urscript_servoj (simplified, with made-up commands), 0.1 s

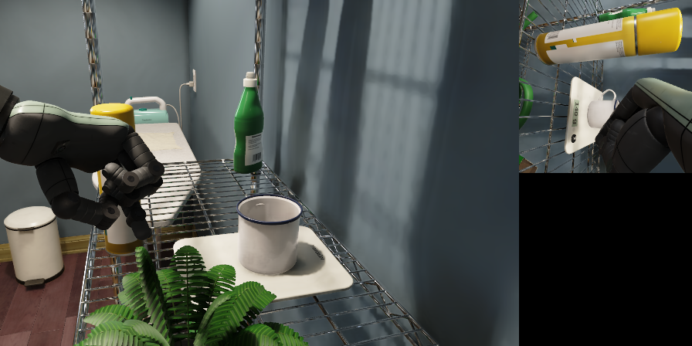R joints 76 19 126 -12 -87 -47, 153 -583 110, -50 -49 -72, 65 -76 7, 0, tips 27 53 96, 23 57 149, 8 52 90, -13 48 80. Torso joints 749. Camera -269 -542 329, 86 -38 -35, -39 -92 3
servoj([1.3289, 0.3293, 2.1913, -0.2089, -1.5237, -0.8158])
rq_move(255)
set_thumb([0.027, 0.053, 0.096])
set_index([0.023, 0.057, 0.149])
set_middle([0.008, 0.052, 0.090])
set_ring([-0.013, 0.048, 0.080])
set_torso([0.749])

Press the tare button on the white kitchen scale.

servoj([1.3223, 0.3350, 2.2007, -0.2139, -1.5496, -0.8225])
